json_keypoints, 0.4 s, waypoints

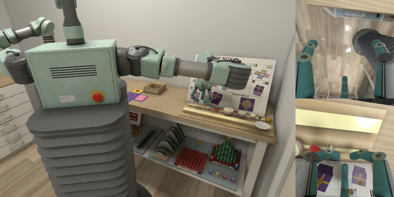R 213 -568 868, 1 1 -100, 86 51 1, 27, tips 0 -21 133, 19 11 133, -19 11 132. L 438 265 1057, 0 0 -100, 0 -100 0, 142, tips 0 82 147, 71 -41 147, -71 -41 147. Base. Camera -653 -199 1342, 89 -6 -44, -9 -99 -4
{"right": {"points": [212.3, -569.1, 987.9, 192.9, -579.8, 867.6, 233.6, -555.5, 868.2], "thumb": [0.0, -21.4, 132.8], "index": [18.8, 10.9, 132.5], "middle": [-18.9, 11.0, 132.3]}, "left": {"points": [438.3, 264.9, 1176.6, 438.1, 183.9, 1056.6, 438.1, 346.0, 1056.6], "thumb": [0.0, 82.0, 146.6], "index": [71.1, -41.0, 146.5], "middle": [-71.1, -41.0, 146.5]}, "base": [0.0, 0.0, 0.000]}

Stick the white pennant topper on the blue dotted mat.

{"right": {"points": [191.3, -603.5, 978.5, 169.6, -612.8, 858.5, 212.9, -592.9, 858.6], "thumb": [0.0, -22.2, 132.8], "index": [19.4, 11.2, 132.8], "middle": [-19.0, 11.1, 132.2]}, "left": {"points": [438.8, 264.7, 1176.3, 438.6, 183.6, 1056.3, 438.6, 345.7, 1056.3]}, "base": [-0.1, 0.0, 0.000]}
